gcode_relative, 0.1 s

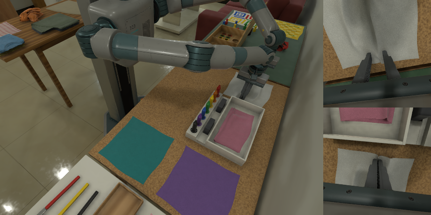R 677 153 14, 0 0 -100, -100 6 0, 2. L 690 337 13, 0 0 -100, -100 6 0, 31. Base. Camera 685 -657 711, -36 55 -76, 83 55 0

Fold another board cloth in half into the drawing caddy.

T1 G91 G1 X0.0 Y0.0 Z0.0 A0.0 B0.0 C0.0 S0.0
T2 G91 G1 X0.0 Y0.0 Z0.0 A0.0 B0.0 C0.0 S30.3
